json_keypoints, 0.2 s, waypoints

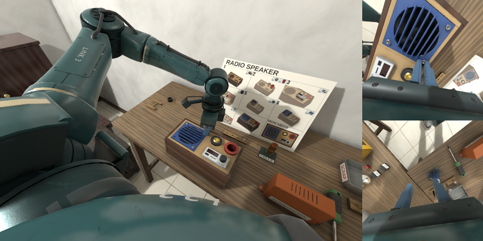R 334 -435 1063, 1 0 -100, 36 93 1, 49. L 430 181 914, 0 0 -100, 94 35 0, 7. Base. Head 37 45. Camera 94 49 1320, 56 43 -71, 61 -80 0
{"right": {"points": [333.5, -435.5, 1183.0, 321.8, -467.1, 1062.8, 346.8, -403.0, 1063.2]}, "left": {"points": [429.4, 181.1, 1034.5, 442.6, 185.3, 914.5, 416.8, 175.8, 914.5]}, "base": [0.0, 0.0, 0.000], "head": [0.651, 0.786]}

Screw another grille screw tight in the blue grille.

{"right": {"points": [333.5, -435.4, 1183.2, 321.8, -467.0, 1063.0, 346.8, -402.9, 1063.4]}, "left": {"points": [427.7, 182.2, 1034.5, 448.9, 179.3, 914.5, 406.6, 183.9, 914.5]}, "base": [0.0, -0.1, 0.000]}
